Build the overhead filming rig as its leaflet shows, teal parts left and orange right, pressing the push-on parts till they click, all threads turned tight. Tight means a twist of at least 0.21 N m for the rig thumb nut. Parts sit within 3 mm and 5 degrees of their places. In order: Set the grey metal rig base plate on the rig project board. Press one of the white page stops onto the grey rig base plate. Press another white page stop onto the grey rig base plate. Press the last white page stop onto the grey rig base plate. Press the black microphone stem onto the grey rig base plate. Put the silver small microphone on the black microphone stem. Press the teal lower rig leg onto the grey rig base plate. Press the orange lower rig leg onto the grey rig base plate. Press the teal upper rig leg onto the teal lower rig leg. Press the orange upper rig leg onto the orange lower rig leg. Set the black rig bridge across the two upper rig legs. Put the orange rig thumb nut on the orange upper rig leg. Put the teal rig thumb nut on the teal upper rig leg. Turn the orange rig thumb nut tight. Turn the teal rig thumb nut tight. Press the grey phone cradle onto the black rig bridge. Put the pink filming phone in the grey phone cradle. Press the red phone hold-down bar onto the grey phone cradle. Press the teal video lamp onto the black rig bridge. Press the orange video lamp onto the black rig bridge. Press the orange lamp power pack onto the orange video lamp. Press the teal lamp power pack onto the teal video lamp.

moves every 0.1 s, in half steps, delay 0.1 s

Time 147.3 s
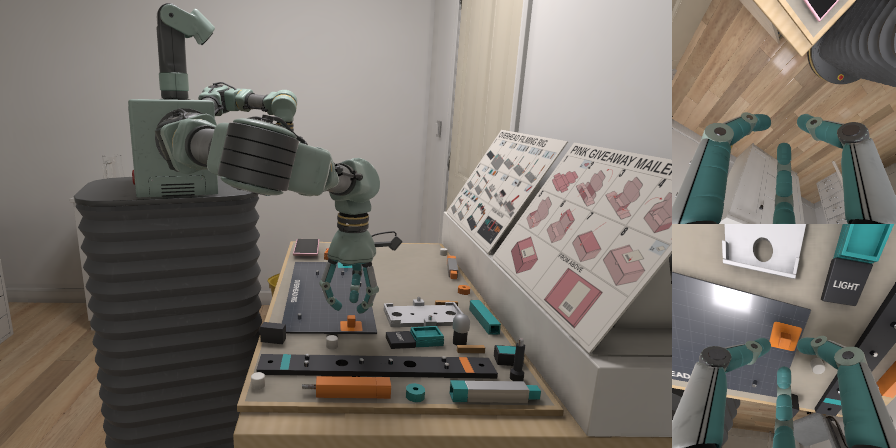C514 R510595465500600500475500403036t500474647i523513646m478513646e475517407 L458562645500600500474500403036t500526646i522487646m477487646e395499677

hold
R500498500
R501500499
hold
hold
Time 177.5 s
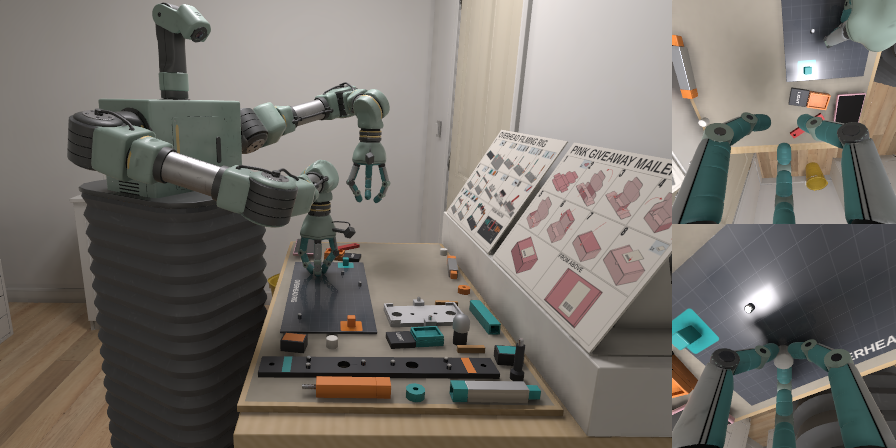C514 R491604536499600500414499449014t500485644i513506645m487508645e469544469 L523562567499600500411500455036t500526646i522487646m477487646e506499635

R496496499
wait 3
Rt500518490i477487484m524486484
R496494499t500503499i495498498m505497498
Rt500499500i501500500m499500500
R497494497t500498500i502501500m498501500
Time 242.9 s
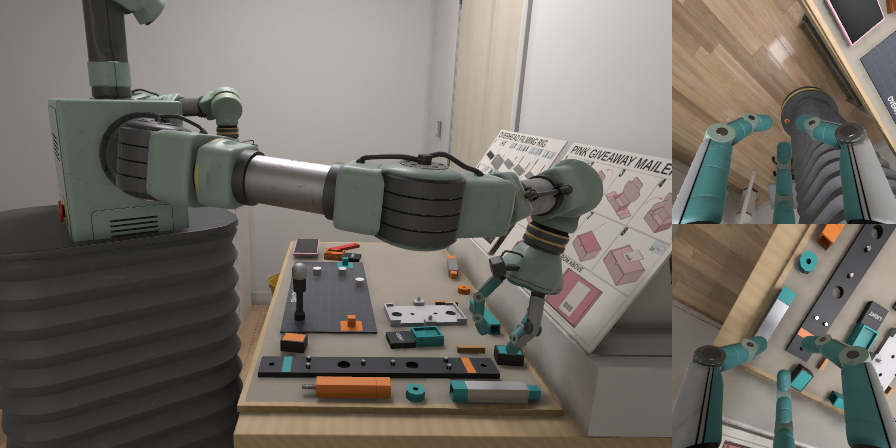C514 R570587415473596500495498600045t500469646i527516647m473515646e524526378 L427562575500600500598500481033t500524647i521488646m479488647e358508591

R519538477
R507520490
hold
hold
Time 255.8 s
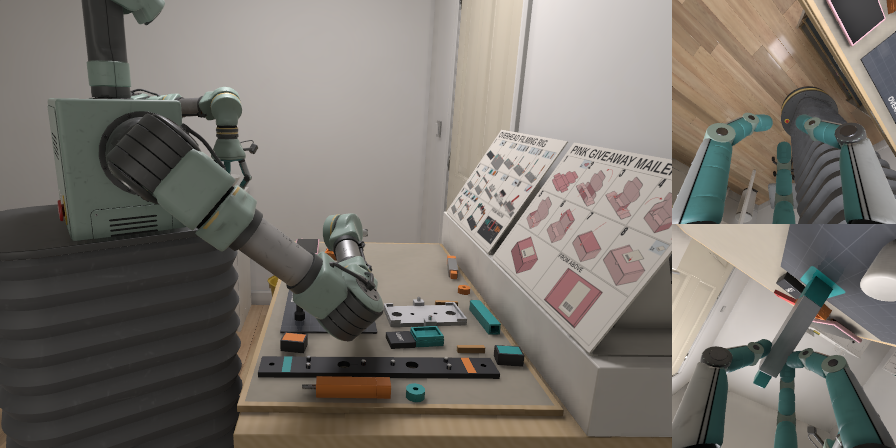C514 R507585553501528596400505500014t500476646i503510642m493509643e507579427 L427562575500600500598500481033t500524647i521488646m479488647e359508591

Rt500497500i502501500m498501500
Rt500496500i503501500m497501500
R497496494t500491500i517506502m488505502e506496500
R495494490t500494501i522508504m484505503e504496496
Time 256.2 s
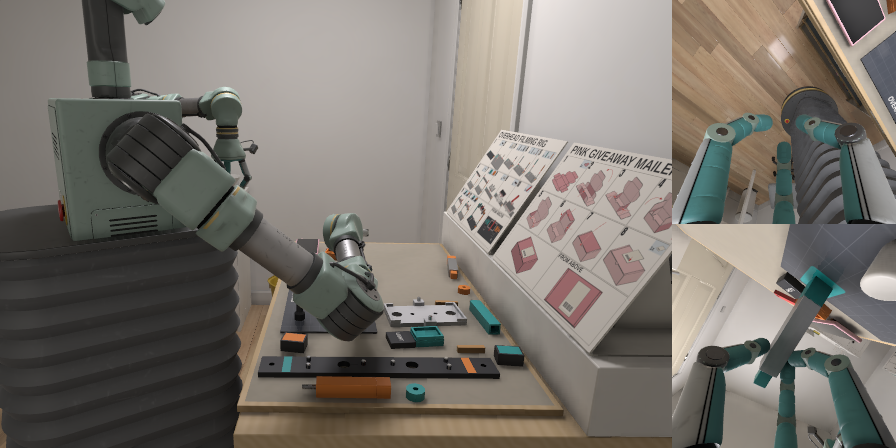C514 R507585553501528596400505500021t500473646i505512642m490511643e507579427 L427562575500600500598500481033t500524647i521488646m479488647e359508591

R494490480t500498501i520504504e507498487
R493480469501500499500t500502500i510501502e506498479
R494468459i503498501m497500501e512492470
R495450455
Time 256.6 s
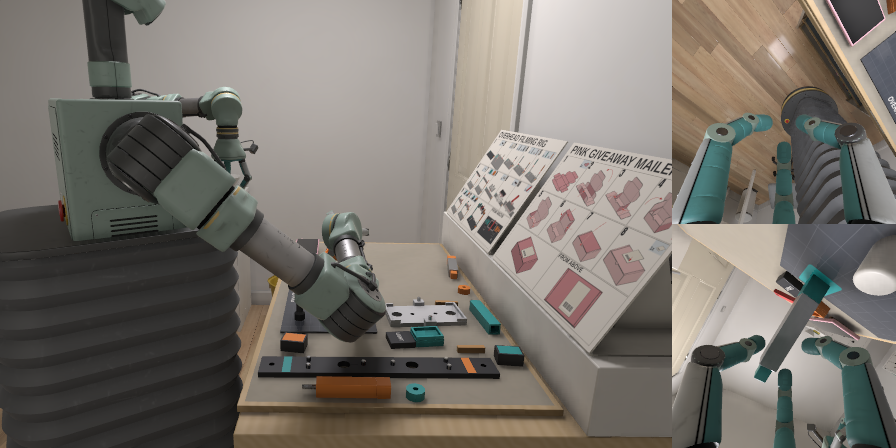C514 R506583551501528596400505500046t500468647i526517646m475516646e508579425 L427562575500600500598500481033t500524647i521488646m479488647e359508591

R499424463i500499500m499500500
R500404473
R499388486e541444511
R498386493e542438520
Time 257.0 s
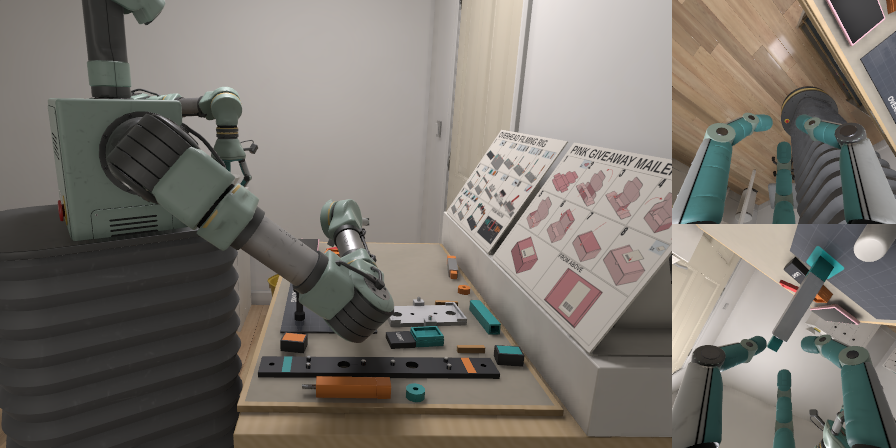C514 R506573545502528596400505500045t500469646i526515647m474516646e511575421 L427562575500600500598500481033t500524647i521488646m479488647e359508591

R498404496e536444520
R498428496
R498458496
hold
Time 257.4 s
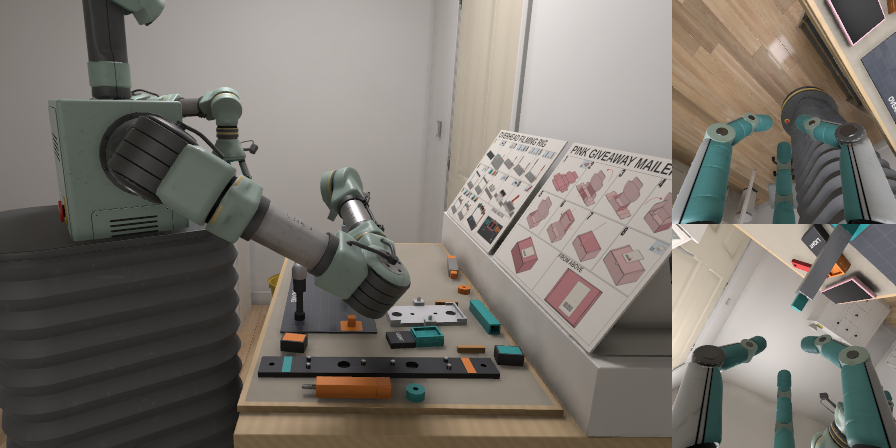C514 R506557544502528596400505500046t500469646i526515646m473516646e517567423 L427562576500600500598500481033t500524647i521488646m479488647e359508591

hold
hold
hold
B500501500
B504506500
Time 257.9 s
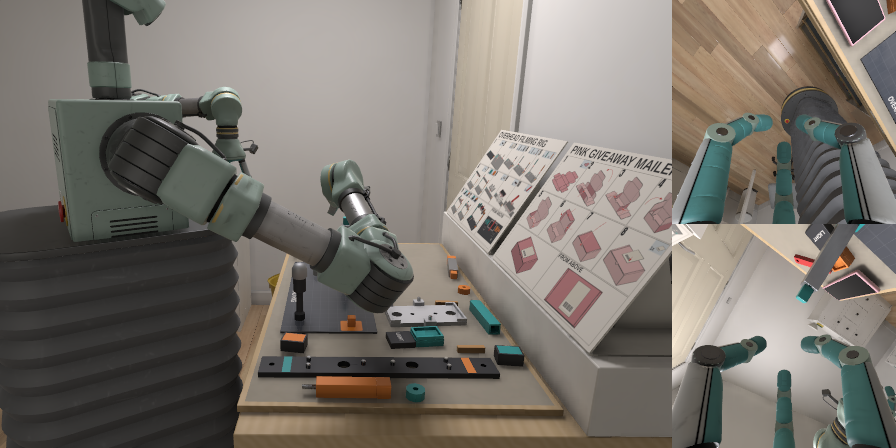C514 R506555544502528596400505500046t500469646i526515646m473516646e518565424 L427562575500600500598500481033t500524647i521488646m479488647e359508591

B511516500
B519527499
B525538499
B530546499
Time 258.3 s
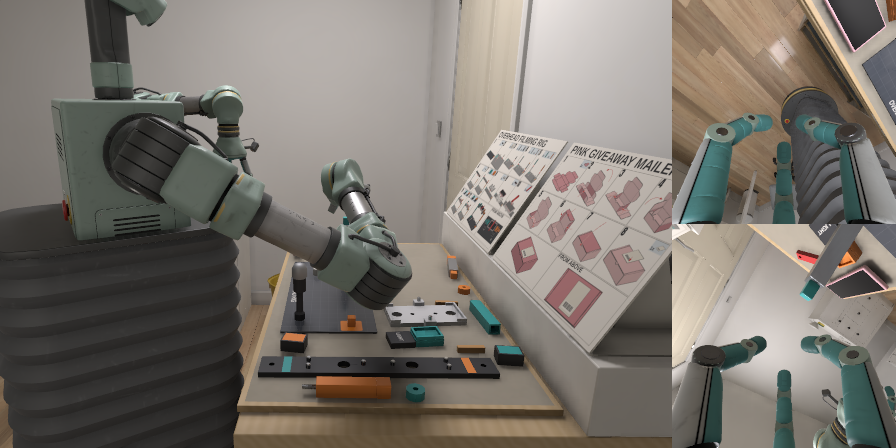C514 R506554550502527596400505500046t500469646i526515646m473516646e518565431 L428561581500600501598500481033t500524647i521488646m479488647e359508599

B533550499
B534551499
B533550499
B530546499
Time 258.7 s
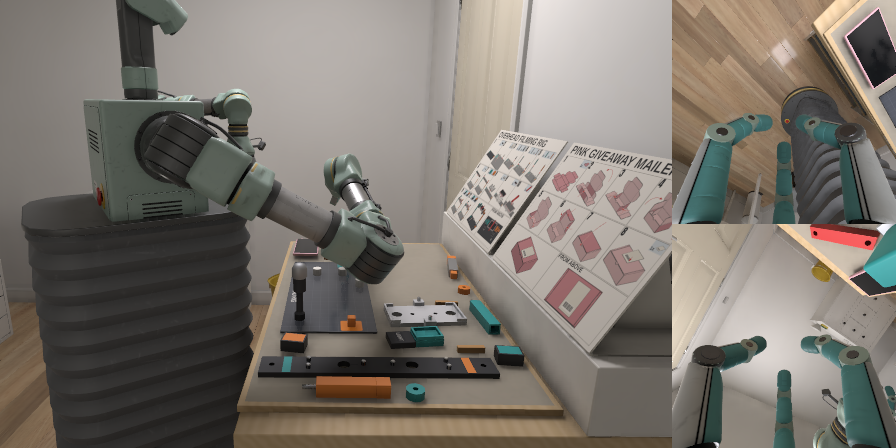C514 R507555578502528596400505500046t500469646i526515646m473516646e518565456 L428562609500600500598500481033t500524647i521488646m479488647e360508624

B526540500
B521531500
B514520500
B506509500
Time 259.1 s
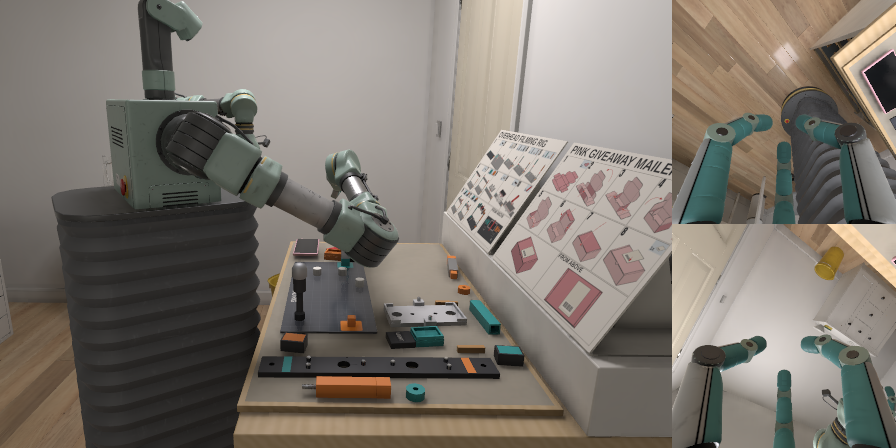C514 R507555598502528596400505501046t500469646i526515646m473516646e518565476 L429562630500600500598500481033t500524647i521488646m479488647e360508645

hold
hold
hold
hold
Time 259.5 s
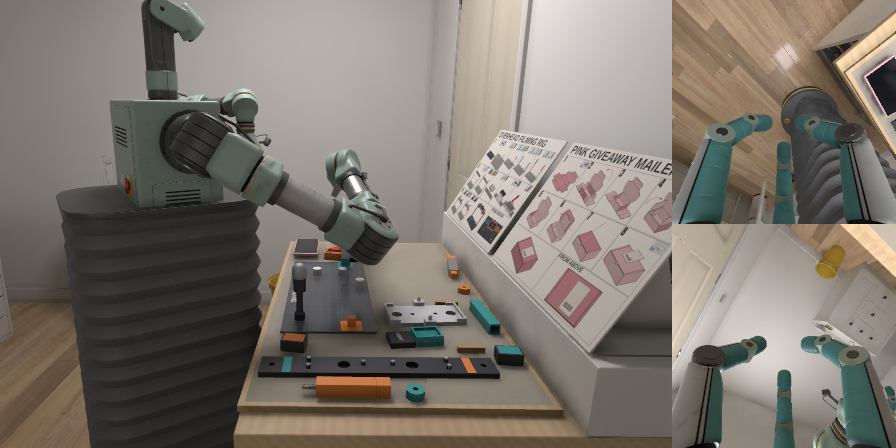C514 R507555599502528596400505501046t500469646i526515646m473516646e519565479 L429561631500600501598500480033t500524647i521488646m479488647e361508648

hold
hold
hold
hold
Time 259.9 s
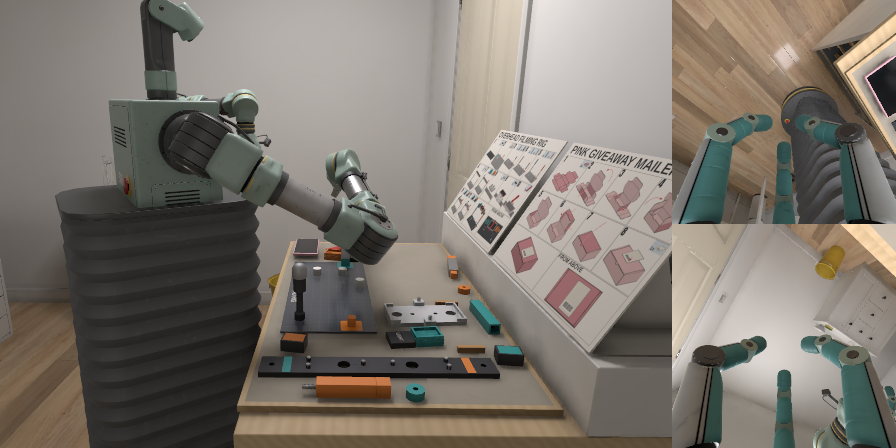C514 R507555601502528596400505501046t500469646i526515646m473516646e518565480 L429562632500600500598500481033t500524647i521488646m479488647e360508648

hold
hold
hold
hold
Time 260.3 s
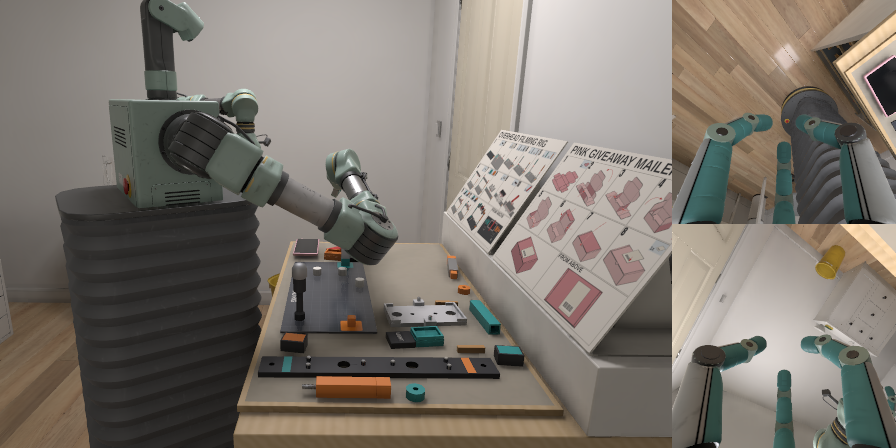C514 R507555600502528596400505501046t500469646i526515646m473516646e518565479 L429562631500600500598500481033t500524647i521488646m479488647e360508648

R505500491498498493500t500501500i498498500m502498500
R514502485495496485500t500506498i492495497m508495497
R526508472489490468500t500503500i496498499m503498499
R538514464483486454500t500499501i502502501m498501501
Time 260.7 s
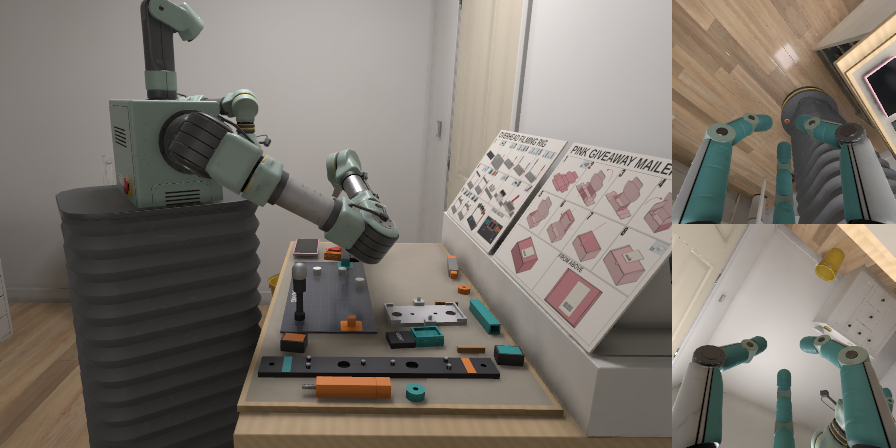C514 R508556600502529596400508500041t500470646i524514646m476514646e519564479 L429562632500600500598500481033t500524647i521488646m479488647e360508648

R549520456478482444500i505503502
R555522450476478437500
R556522448475476436500e535410453
R557522447473472435500
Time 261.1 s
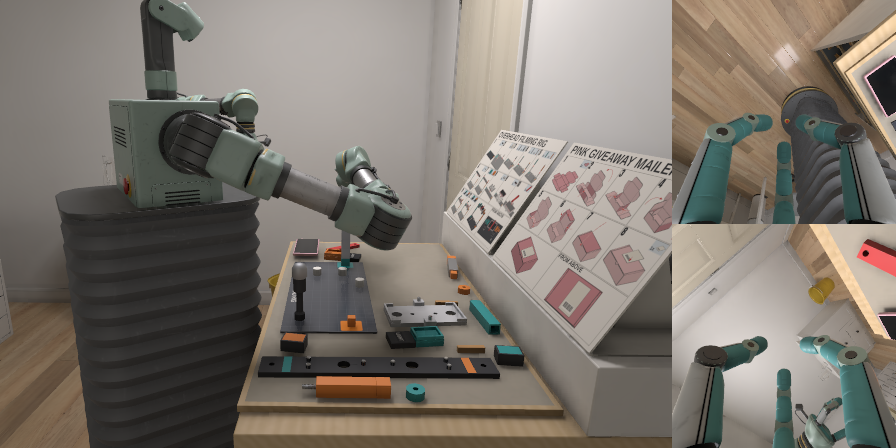C514 R515559593503539592407536488044t500470647i525515647m474515647e525554472 L429562632500600500598500481033t500524647i521488646m479488647e360508648

R559522448472472436500
R559524448472470436500
R559524448472466439500
R559524448472464439500
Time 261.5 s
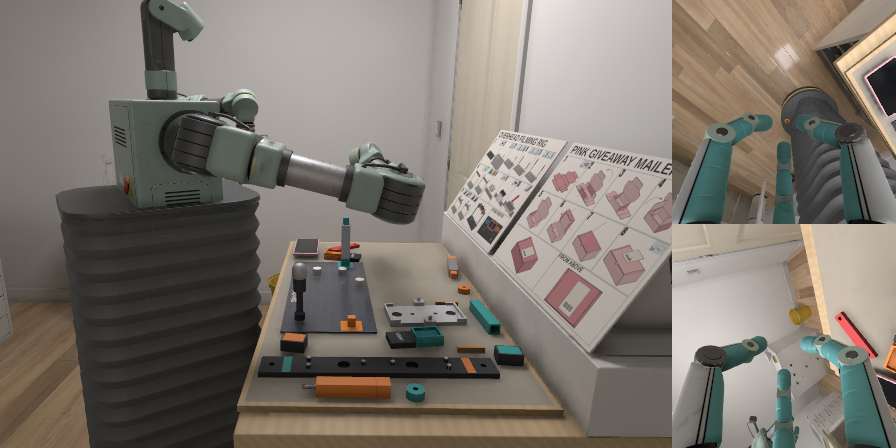C514 R525564585506551586429563468044t500470647i526515647m474515647e529540465 L429562632500600500598500481033t500524647i521488646m479488647e360508648

R559524448471462440500
R556524448472460442500
R556524448471458443500
R556524448469456445500
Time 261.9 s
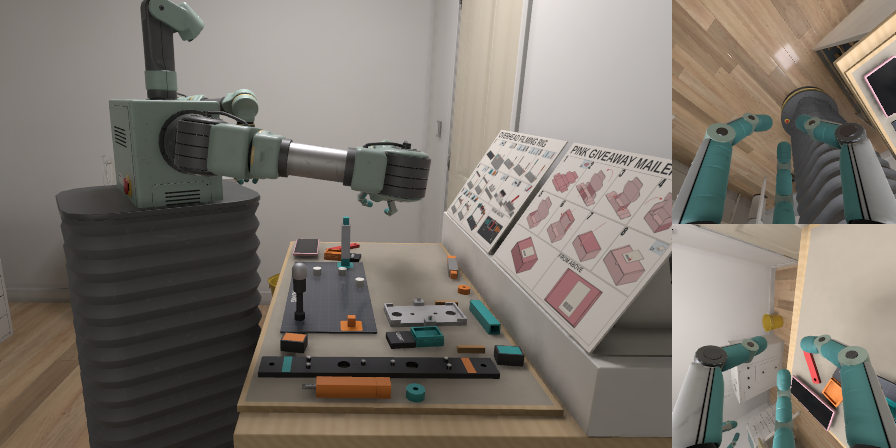C514 R534568577508562578462574445044t500470647i526515647m474515647e531529460 L429562632500600500598500481033t500524647i521488646m479488647e360508648

R557522450470454447500
R557522450468454449500
R557524450470452450500
R557524450468450452500
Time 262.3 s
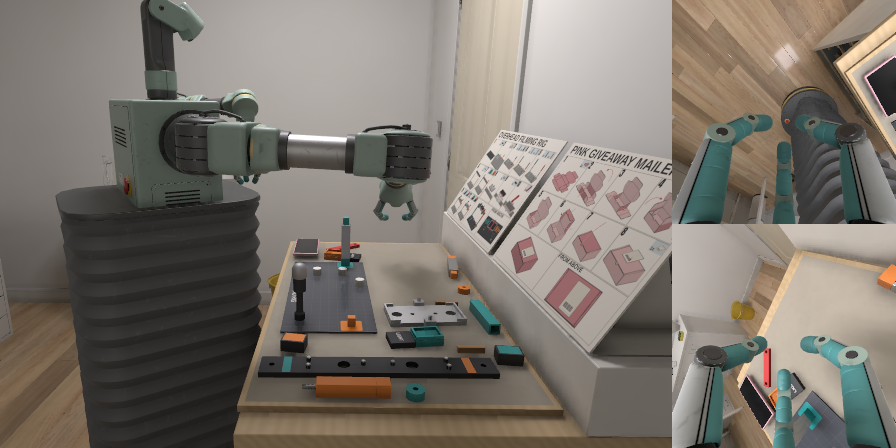C514 R544573569510572569501569428044t500470647i526515647m474515647e531521458 L429562632500600500598500481033t500524647i521488646m479488647e360508648

R556524448467448453500e500468511
R556524451467446456500e501470517
R556524451469444457500
R556524451467442459500
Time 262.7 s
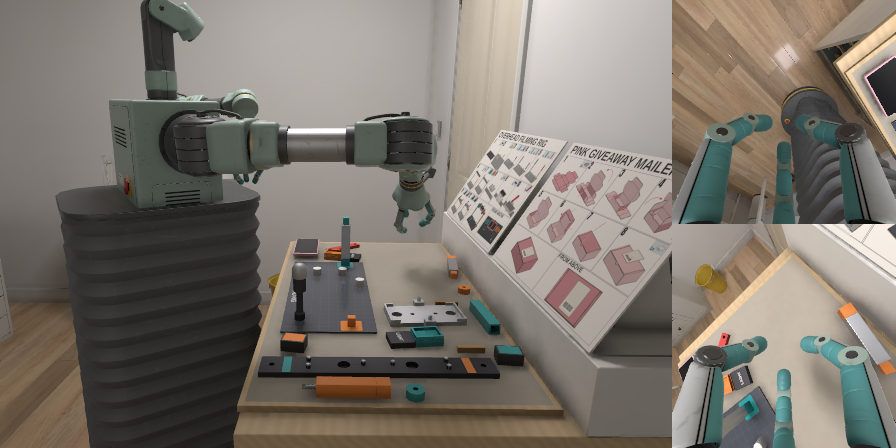C514 R554578560512581558539550422044t500470647i526515647m474515647e531516459 L429562632500600500598500481033t500524647i521488646m479488647e360508648

R557524450467442462500
R557524450466440463500
R557524450466440466500
R556524451466438469500
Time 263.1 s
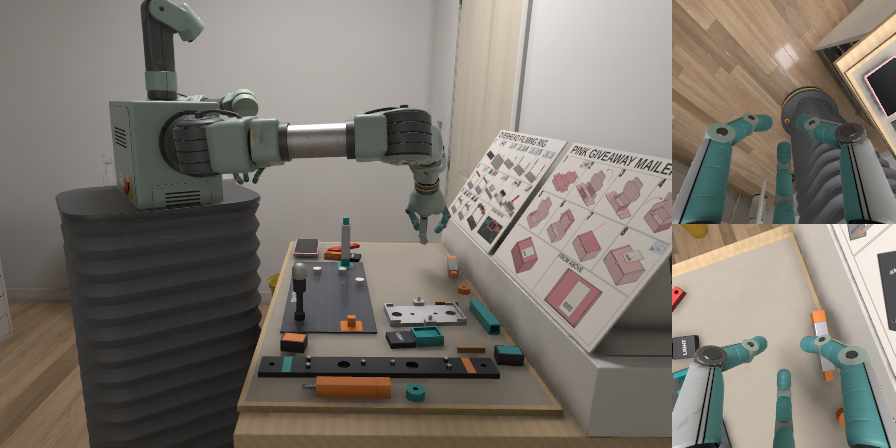C514 R563583552514588546571524434044t500470647i526515647m474515647e531513461 L429562632500600500598500481033t500524647i521488646m479488647e360508648

R555526450466438472500
R555526450466438474500
R549528458469444477500
R543532469474454481500
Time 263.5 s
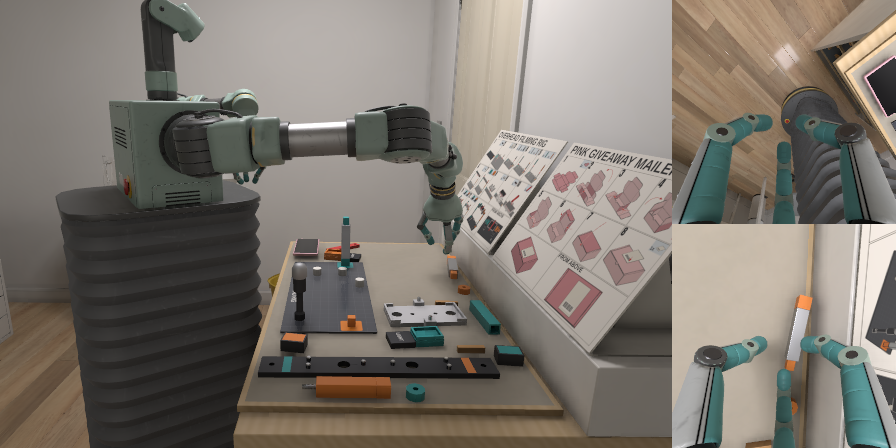C514 R573587544515593534592500460044t500470647i526515647m474515647e531513464 L429562632500600500598500481033t500524647i521488646m479488647e360508648

R530530479482468487500
R518526489488482492500
hold
R503506497
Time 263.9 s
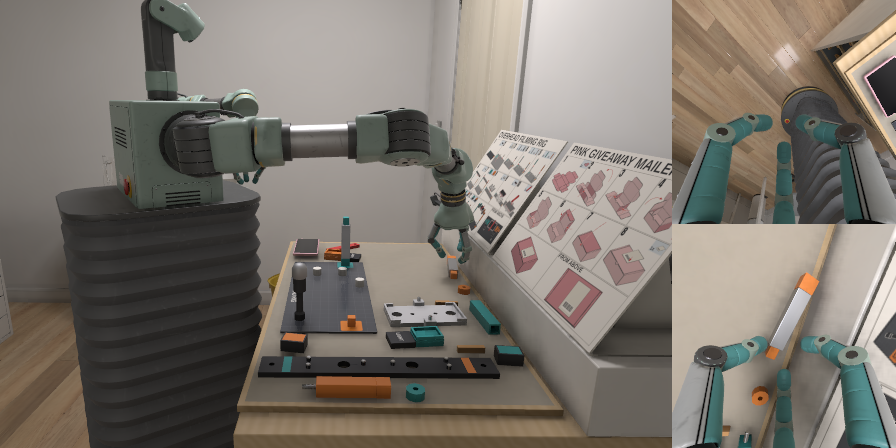C514 R579593540516595525598488481044t500470647i526515647m474515647e531515468 L429562632500600500598500481033t500524647i521488646m479488647e360508648

hold
hold
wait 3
R496498499
hold
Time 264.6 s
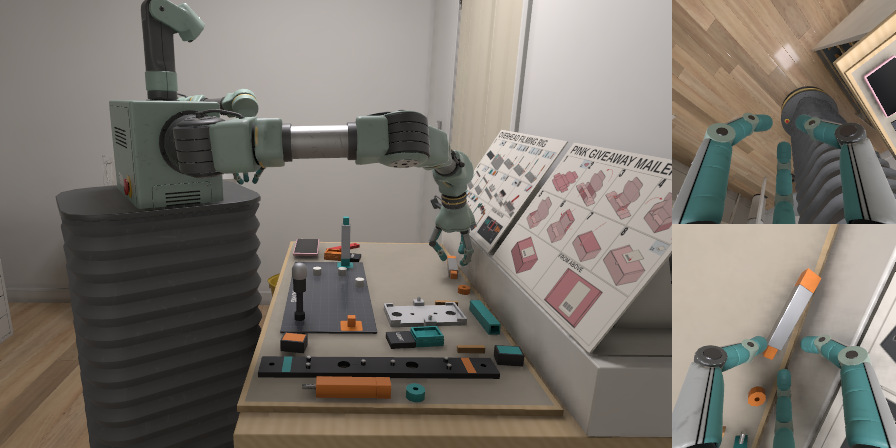C514 R580594540517596524598487482044t500470647i526515647m474515647e531515469 L429562632500600500598500481033t500524647i521488646m479488647e360508648

hold
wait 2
R499502501
R500508506503498500500
R500520511
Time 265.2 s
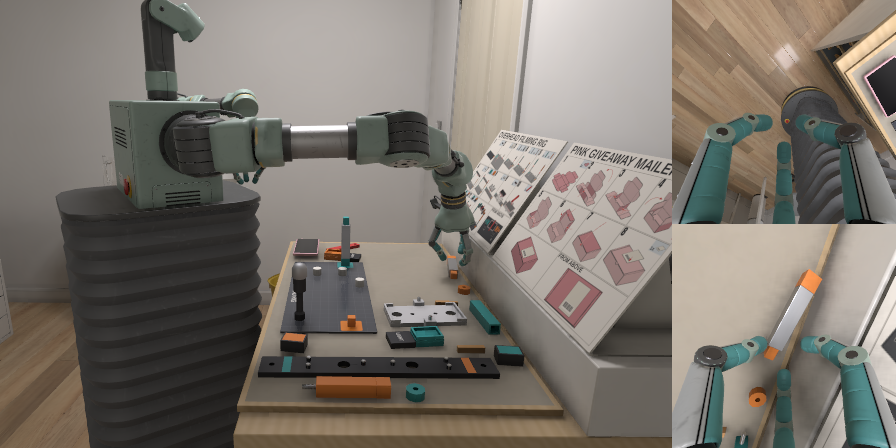C514 R579594540517596524598487482044t500470647i526515647m474515647e531515469 L429562632500600500598500481033t500524647i521488646m479488647e360508648

R503530514
R503536514
R505538513
R503532508
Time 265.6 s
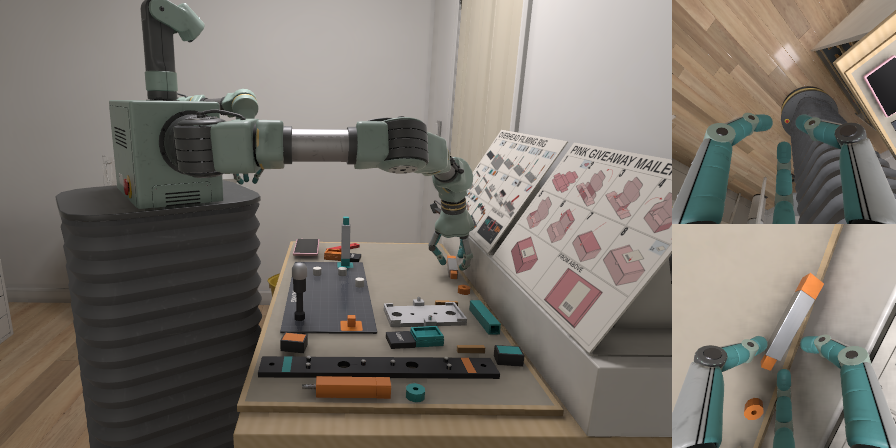C514 R580598542516595526598488483044t500470647i526515647m474515647e531519472 L429562632500600500598500481033t500524647i521488646m479488647e360508648

R503524506
hold
R499504499
hold
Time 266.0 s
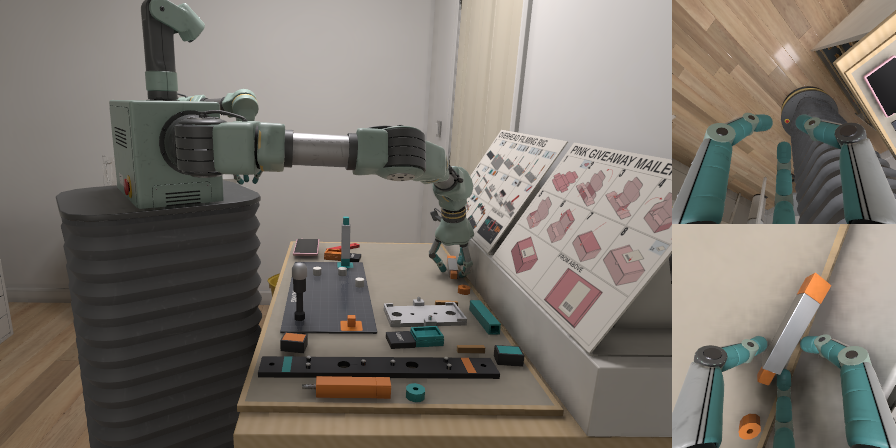C514 R581603544516595526598488483044t500470647i526515647m474515647e531523475 L429562632500600500598500481033t500524647i521488646m479488647e360508648

hold
hold
Rt500505500i496498500m504498500
Ri495497500m505497500
Rt500506500
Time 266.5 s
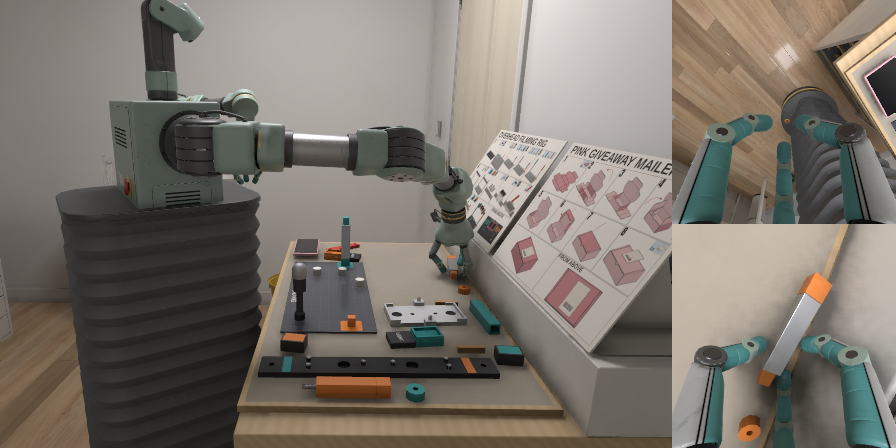C514 R581604544516595526598488483043t500470647i526515647m474515647e531523475 L429562632500600500598500481033t500524647i521488646m479488647e360508648

Rt500505500i495497500m505497500
Rt500503500i500500499m505497500
Rt500500499m505497500
R499498499t500509496i489493495m509494495
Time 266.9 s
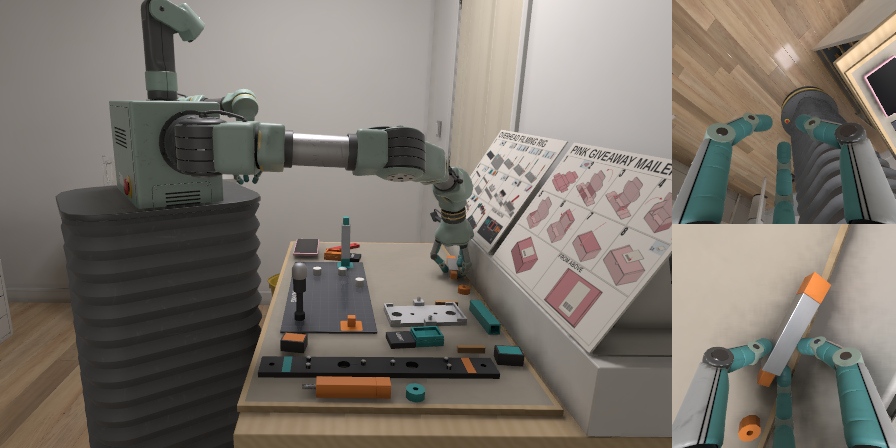C514 R581604544516595526598488483033t500476647i522513647m480512647e531523475 L429562632500600500598500481033t500524647i521488646m479488647e360508648

Rt500517493i479487490m518489490
Rt500524489i473484485m524485484
Ri481486488m519485486
Rt500525488i489486492m512485490
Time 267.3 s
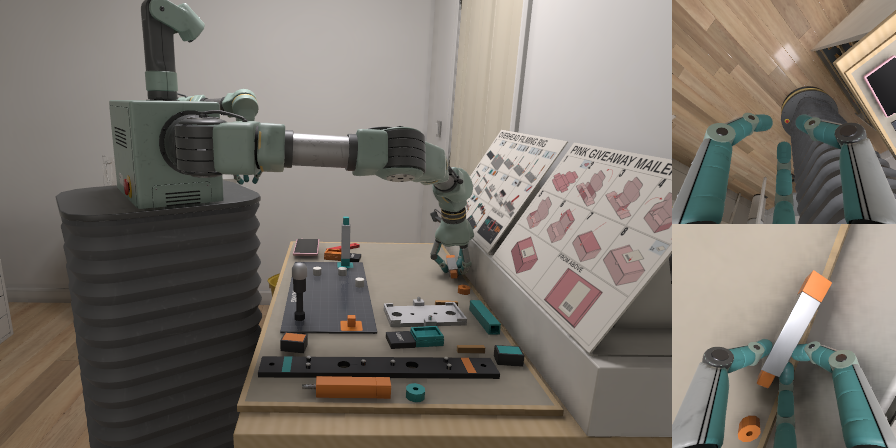C514 R581604544516595526598488483018t500477646i510510643m490510643e531523475 L429562632500600500598500481033t500524647i521488646m479488647e360508648

Rt500523489i494486494m507484493
Ri495485494m506483493
hold
Ri496484494m505482492
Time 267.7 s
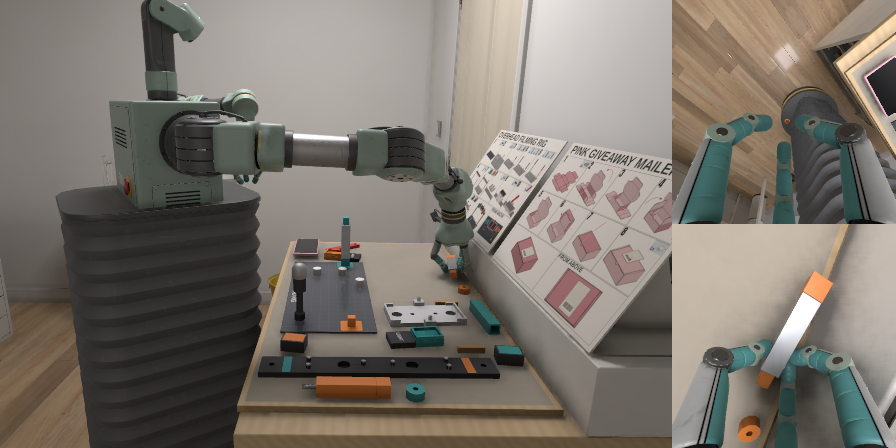C514 R581604544516595526598488483015t500477646i507510642m493510642e531523475 L429562632500600500598500481033t500524647i521488646m479488647e360508648

R497492497t500535478i486478485m515476483
R497484497t500540473i482476480m519474478
R494468492497500500500t500540471m519473477
R485450484489500500500t500537476i482475480
R470430467477498501500i483475480
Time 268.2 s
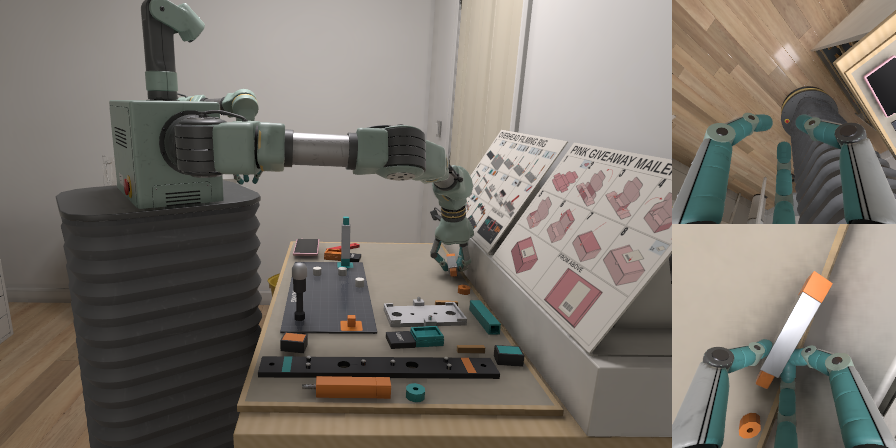C514 R581602544516595525598488483015t500477646i506510642m493510642e531522475 L429562632500600500598500481033t500524647i521488646m479488647e360508648

R451416450463498501500t500537476m518472478
R436406433452498502500i484474481m517472478
R426402421443500502500
R420406415438500503500t500537475i486474482m516471479e481408518
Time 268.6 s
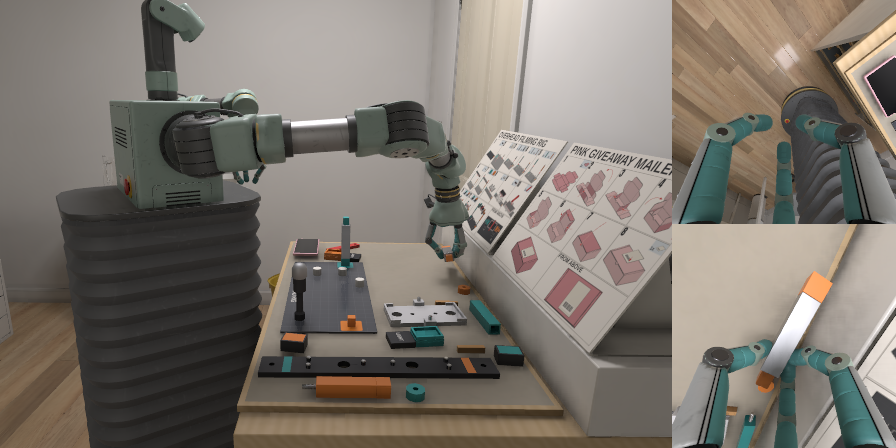C514 R574590537516598509598486486015t500477646i506510642m493510642e531509474 L429562632500600500598500481033t500524647i521488646m479488647e360508648

R417414410436500504500e482426519
R411432405435500505500e485448516
R408452399435500508500i488474483m514471480e489466515
R402472394435500508500e494482516
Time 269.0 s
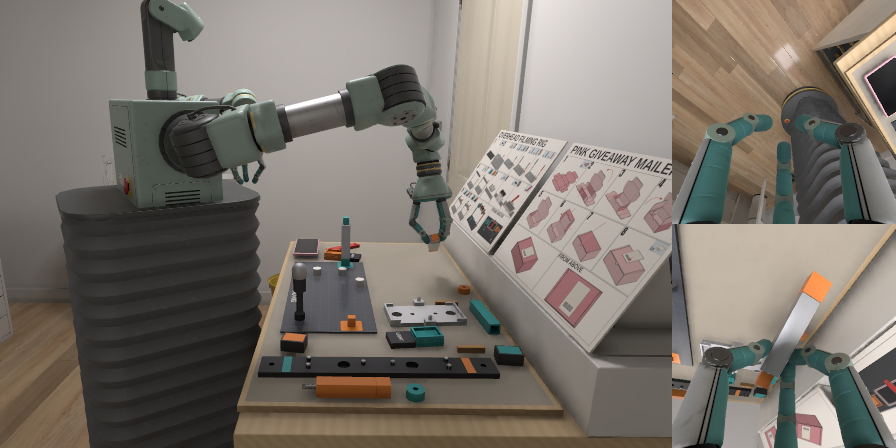C514 R561576522514596475598484492015t500477646i506509642m493509642e528495475 L429562632500600500598500481033t500524647i521488646m479488647e360508648

R399488391434500510500i489473483e498496514
R398496389435500511500e499502516
R396500388435502511500t500538474i490472483m513471481e500506524
R396502385435502511500e498506528
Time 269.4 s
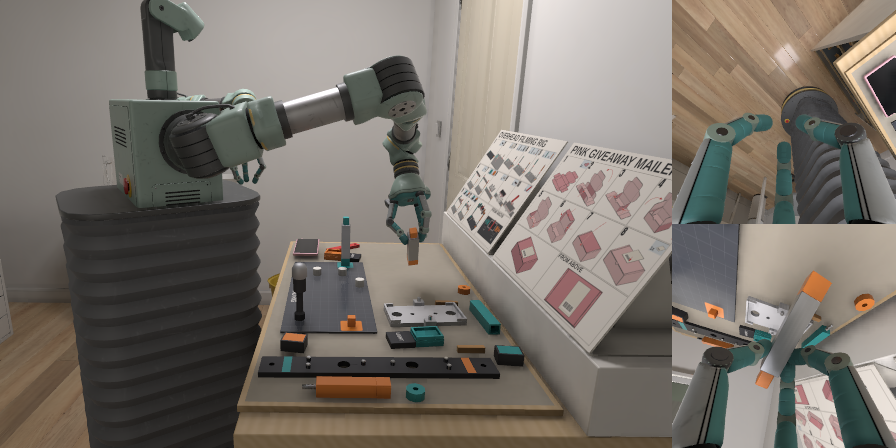C514 R545573504510582443599487498014t500477646i507509642m493509642e527492476 L429562632500600500598500481033t500524647i521488646m479488647e360508648

R396502385435504511500
R396502385437504512500
R398504387438504514500
R405508393442504512500
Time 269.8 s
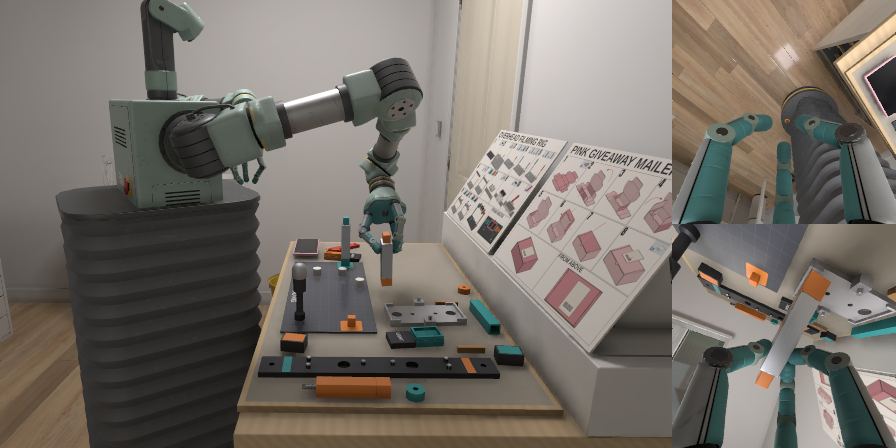C514 R528573485505557418600492500014t500476646i507509642m493509642e527493480 L429562632500600500598500481033t500524647i521488646m479488647e360508648

R418514408451504512500e511562524
R441518432462504509500e512564514
R461520456t500539473i490472484m513472482e510554504
R481516477489502503500e506536503
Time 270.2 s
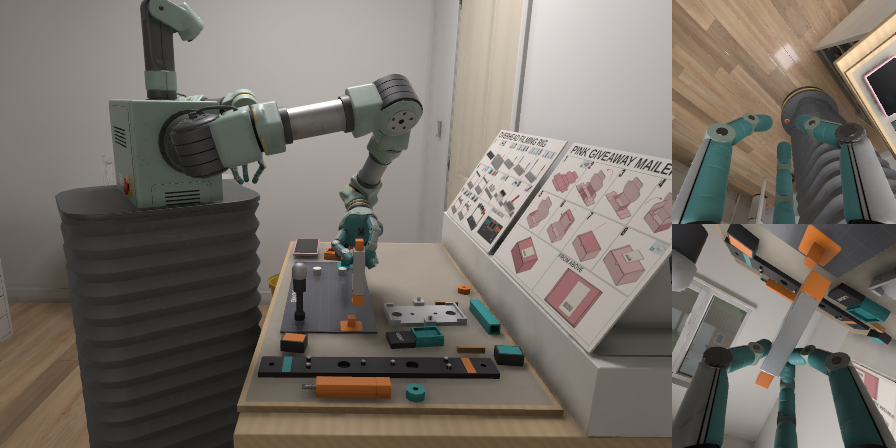C514 R514574470500531405600499500014t500476646i507509642m493509642e528501483 L429562632500600500598500481033t500524647i521488646m479488647e360508648

R491510489
hold
hold
hold
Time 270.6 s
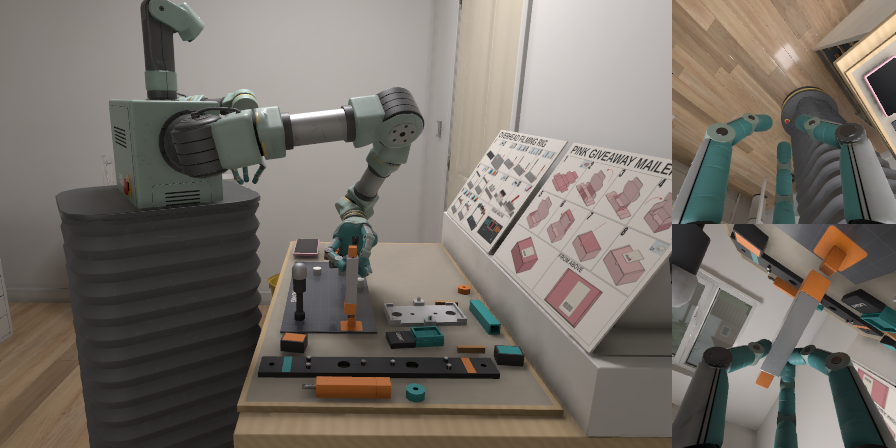C514 R512576467499526403600501499014t500477646i507509642m494509642e529506483 L429562632500600500598500481033t500524647i521488646m479488647e360508648

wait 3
R500498497
hold
Rt500539472i491472485m512472482
hold
hold
R500502497503500497500
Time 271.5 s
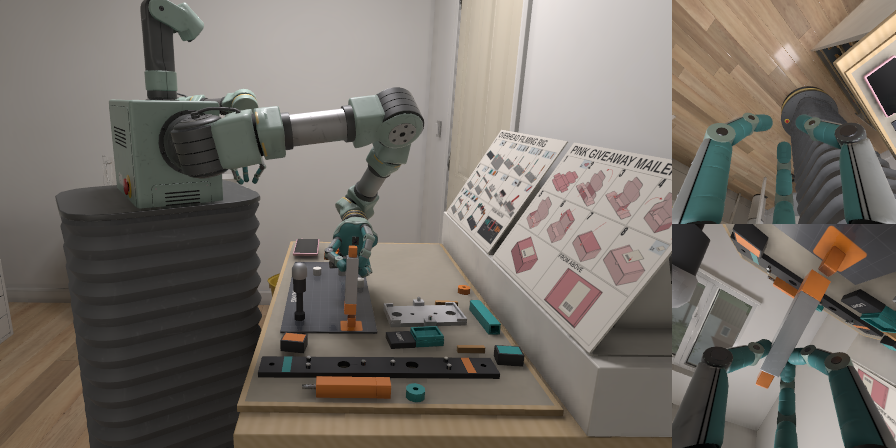C514 R512577467499526403600501499014t500477646i507509642m494509642e529506483 L429562632500600500598500481033t500524647i521488646m479488647e360508648

R501504499504500496500
R501506499504500496500
R501508499
R500510497
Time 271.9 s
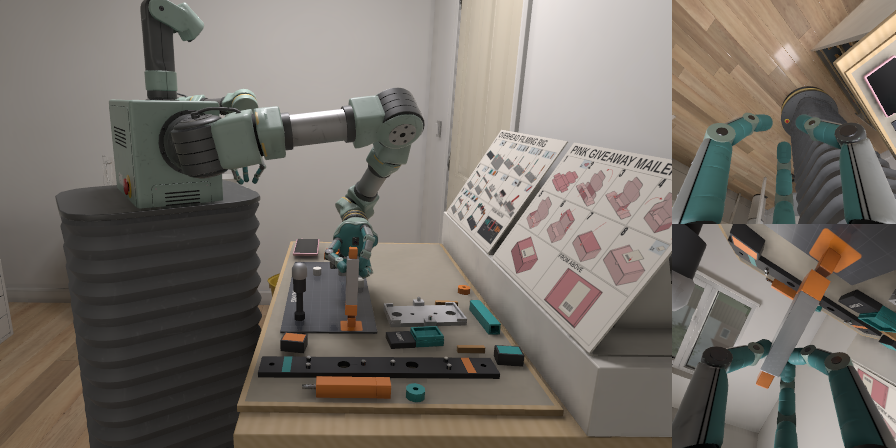C514 R512577467499528404600499499014t500477646i507509642m494509642e529506483 L429562632500600500598500481033t500524647i521488646m479488647e360508648

R500512497
R498512496
R498512496
R498508496
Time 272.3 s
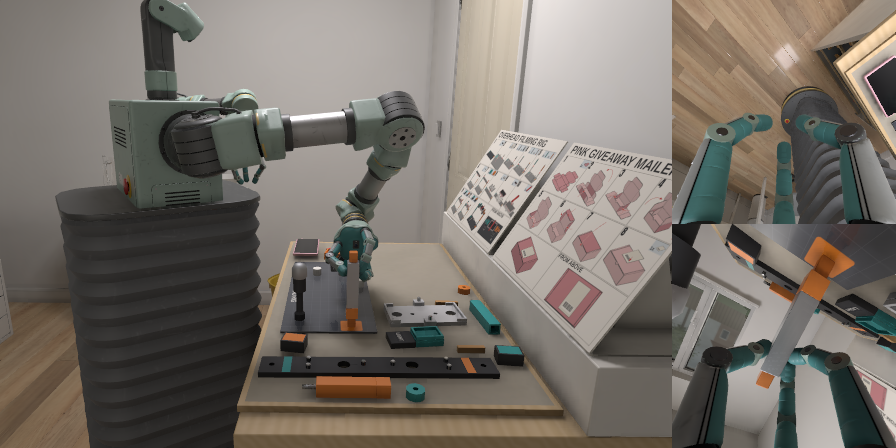C514 R512579467499528404600498499014t500477646i507509642m494509642e529508483 L429562632500600500598500481033t500524647i521488646m479488647e360508648

hold
hold
R499500499
hold
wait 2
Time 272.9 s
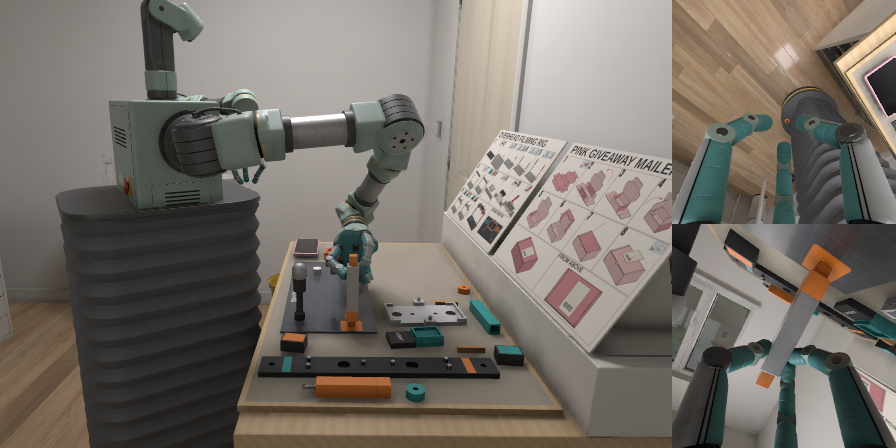C514 R512581467499528404600498499014t500477646i507509642m494509642e530509483 L429562632500600500598500481033t500524647i521488646m479488647e360508648

R500508497
R498518496
R498524496
R500524497
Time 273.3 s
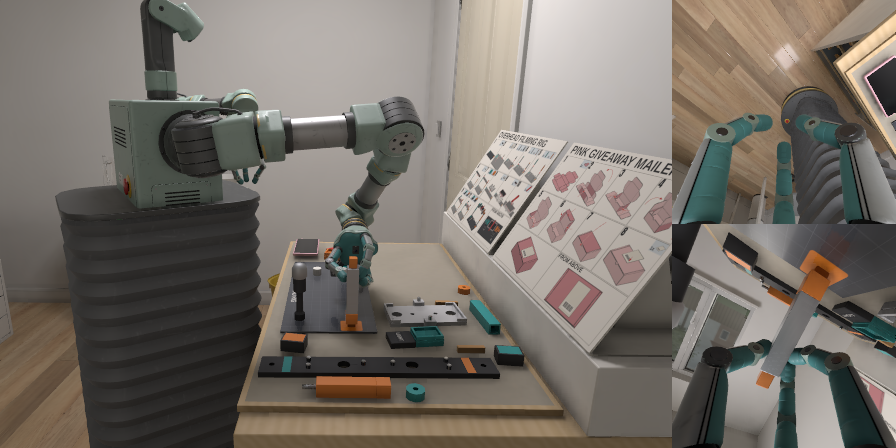C514 R512583467499528404600498499014t500477646i507509642m494509642e530510483 L429562632500600500598500481033t500524647i521488646m479488647e360508648

R500522497
R500524497
R501530496t500536478i474480473m528480472
R500534497
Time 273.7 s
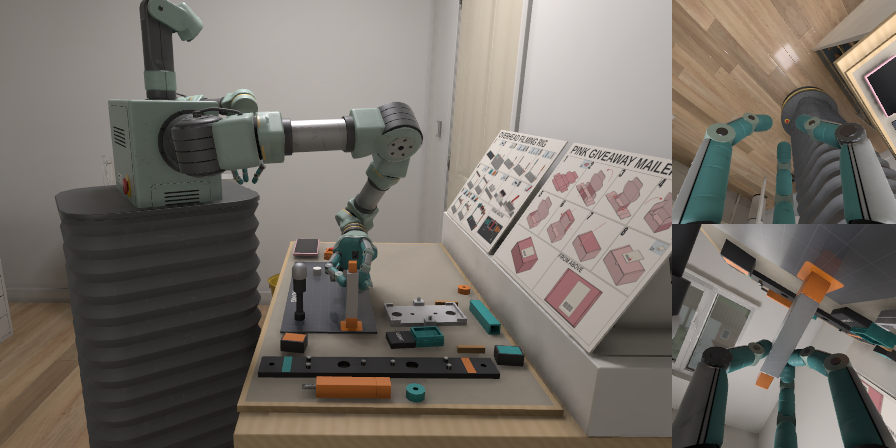C514 R512585467499527404600498498015t500477645i505509642m492510643e530513484 L428562632500600500598500481033t500524647i521488646m479488647e360508648

R501538499
R503538497i479478475m529477471
R506536497
R506526497
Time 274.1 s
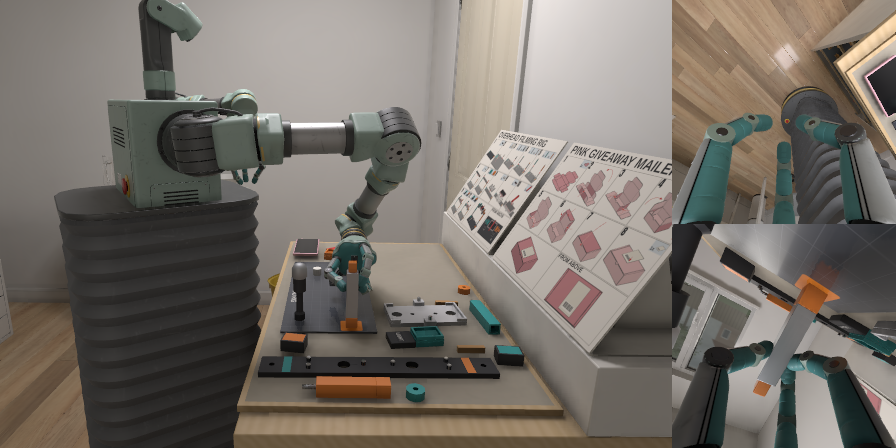C514 R512587467498526404600499498016t500479645i500511640m490512643e530516485 L428562632500600500598500481033t500524647i521488646m479488647e361508648

R504512496
R504500496
R504490496
R504482496
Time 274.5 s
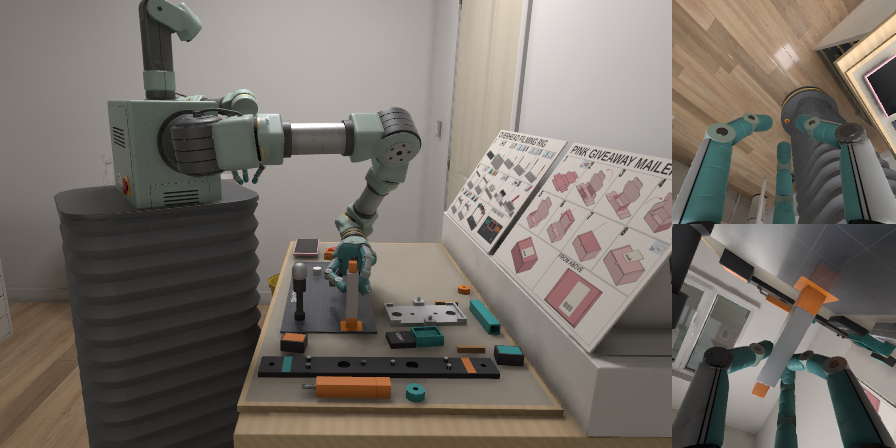C514 R512588467499527404600499498015t500479645i501511640m491511643e530516485 L429562632500600500598500481033t500524647i521488646m479488647e361508648

R503482497
Re500492497
hold
hold
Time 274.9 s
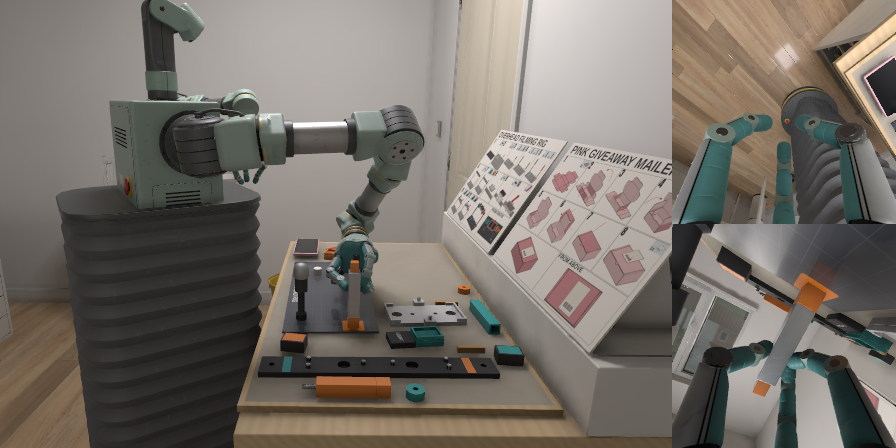C514 R513587467499529404600499499014t500478645i502511641m493511643e530514484 L429562632500600500598500481033t500524647i521488646m479488647e360508648

hold
hold
Rt500519491i487488489m516487488
R498488496500500500500t500499500i499500500m501500500
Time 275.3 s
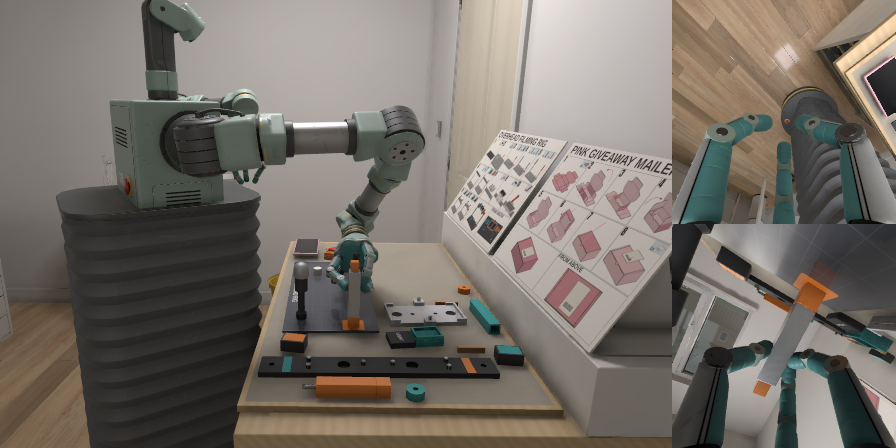C514 R513587467499529404600498499014t500478645i502511641m493511642e530514483 L429562632500600500598500481033t500524647i521488646m479488647e360508648

Rt500498500i501501500m499501500
R500488497t500497500i501501500m497501500
Rt500497500i501501500m497501500
R501498499t500492500i512504501m489504501
